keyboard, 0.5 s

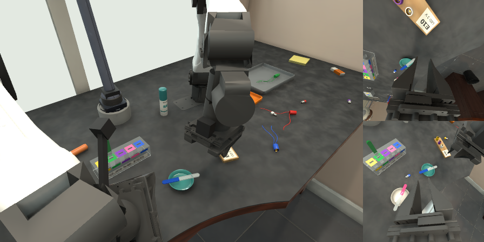R -66 334 264, 32 62 71, 91 -41 -5, 23. L 87 371 372, -9 99 -11, 77 0 -64, 28. Camera 447, 0 61 79, 100 0 0

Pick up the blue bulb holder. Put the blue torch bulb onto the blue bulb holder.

R> a14 f25 w33 k25 q38 l11 L> d111 f8 w50 k4 q20 j2
